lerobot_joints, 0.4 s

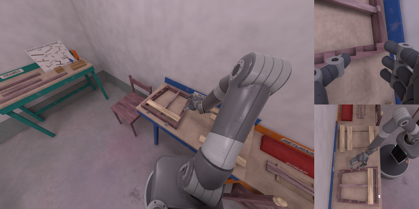R joints 23 33 9 128 -19 -32 53, 655 -81 131, 72 8 -69, 60 -57 56, 58, tips 0 -42 176, 30 39 178, 0 39 178, -30 39 178. Torso joints 770. Base. Camera 16 163 854, 63 5 -77, 8 -100 0
{"j1.pos": 22.8, "j2.pos": 33.2, "j3.pos": 8.9, "j4.pos": 128.2, "j5.pos": -19.3, "j6.pos": -31.8, "j7.pos": 53.2, "grip.pos": 38, "thumb_x.pos": 0.0, "thumb_y.pos": -42.1, "thumb_z.pos": 176.1, "index_x.pos": 30.3, "index_y.pos": 39.2, "index_z.pos": 178.3, "middle_x.pos": 0.0, "middle_y.pos": 39.1, "middle_z.pos": 177.8, "ring_x.pos": -30.3, "ring_y.pos": 39.4, "ring_z.pos": 178.0, "t1.pos": 769.8, "forward.pos": 0.0, "left.pos": 0.0, "turn_left.pos": 0.0}

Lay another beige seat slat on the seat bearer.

{"j1.pos": 20.2, "j2.pos": 37.8, "j3.pos": -0.7, "j4.pos": 127.1, "j5.pos": -3.7, "j6.pos": -48.1, "j7.pos": 42.5, "grip.pos": 38, "thumb_x.pos": 0.0, "thumb_y.pos": -42.1, "thumb_z.pos": 176.2, "index_x.pos": 30.3, "index_y.pos": 39.7, "index_z.pos": 178.3, "middle_x.pos": 0.0, "middle_y.pos": 39.3, "middle_z.pos": 177.8, "ring_x.pos": -30.3, "ring_y.pos": 39.7, "ring_z.pos": 178.0, "t1.pos": 769.8, "forward.pos": 0.1, "left.pos": 0.0, "turn_left.pos": 0.0}
